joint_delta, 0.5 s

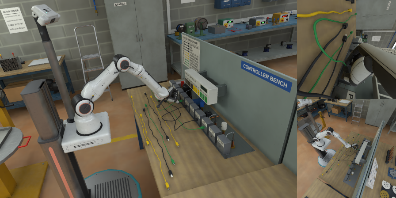R joints -17 51 93 -43 -35 -22, 789 306 31, 76 0 -65, -1 100 0, 0, tips 25 53 155, 27 75 158, 8 61 105, -14 57 94, -31 55 85. Torso joints 546. Base. Camera 278 -1170 912, 15 87 -47, 97 -22 -11

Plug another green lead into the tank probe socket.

R505515470470509526500t503523488i503480487m500500492r500501493l501502493 B500500500
